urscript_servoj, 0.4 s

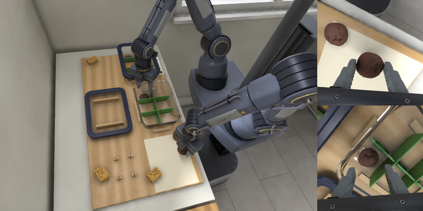R joints 8 30 13 113 -30 46 -14, 403 -177 93, -5 9 -99, -67 74 11, 51. L joints -19 28 -11 127 -27 32 49, 343 159 74, -2 -1 -100, -26 97 0, 48. Torso joints 495. Base. Camera 639 430 877, -27 -51 -81, -93 35 10
servoj([0.1324, 0.5255, 0.2352, 1.9797, -0.5272, 0.7969, -0.2496]) # right
rq_move(137) # right
servoj([-0.3306, 0.4957, -0.1865, 2.2179, -0.4769, 0.5628, 0.8496]) # left
rq_move(143) # left
set_torso([0.495])
set_base([0.000, 0.000, 0.0000])

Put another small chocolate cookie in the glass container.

servoj([0.2206, 0.4647, 0.2251, 1.8029, -0.4583, 0.9750, -0.3744]) # right
servoj([-0.4830, 0.6069, -0.1209, 1.9858, -0.3115, 0.7618, 1.1193]) # left
rq_move(148) # left
set_torso([0.494])
set_base([0.000, 0.000, 0.0001])
